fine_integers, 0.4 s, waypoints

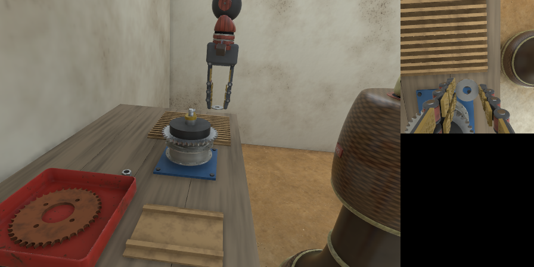R 600 30 156, 0 0 -100, -98 -17 0, 38. Camera 465 744 356, 23 -89 -40, -96 -28 6
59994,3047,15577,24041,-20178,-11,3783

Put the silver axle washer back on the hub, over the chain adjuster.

63851,15443,21409,23808,-20392,-57,3320
